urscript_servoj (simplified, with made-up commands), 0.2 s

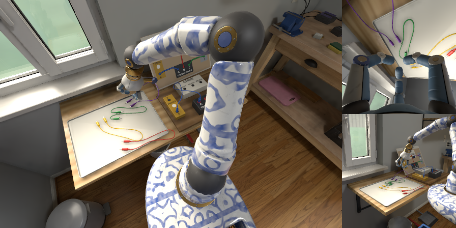R joints 39 29 63 113 -33 37 -98, 522 131 987, 28 19 -94, -75 66 -8, 22, tips 0 -19 132, 16 9 132, -16 10 133. Torso joints 528. Base. Camera 6 126 1539, 51 -19 -84, -35 -94 0
servoj([0.6729, 0.5016, 1.0992, 1.9778, -0.5829, 0.6514, -1.7124])
rq_move(216)
set_thumb([0.000, -0.019, 0.132])
set_index([0.016, 0.009, 0.132])
set_middle([-0.016, 0.010, 0.133])
set_torso([0.528])
set_base([0.000, 0.000, 0.0000])

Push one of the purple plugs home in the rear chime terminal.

servoj([0.6439, 0.5208, 1.0449, 1.9420, -0.4897, 0.6667, -1.5449])
set_base([0.000, 0.000, 0.0001])
